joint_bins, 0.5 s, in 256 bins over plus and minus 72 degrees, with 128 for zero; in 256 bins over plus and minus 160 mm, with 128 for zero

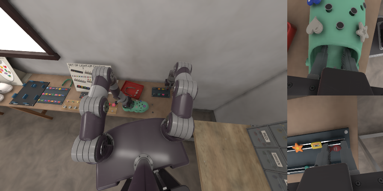R joints 25 67 23 59 0 30 -9, 496 -391 49, 1 0 -100, -29 -96 0, 24. L joints -15 69 7 102 -96 -25 4, 376 6 51, -13 -40 -91, -95 30 0, 30. Torso joints 819. Base. Head -13 61. Camera 8 -17 897, 47 -11 -88, -23 -97 0

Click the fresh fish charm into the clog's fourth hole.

119 99 144 158 130 105 105 0 128 128 128 128 128 128 128 82 128 128 128 128 128 128
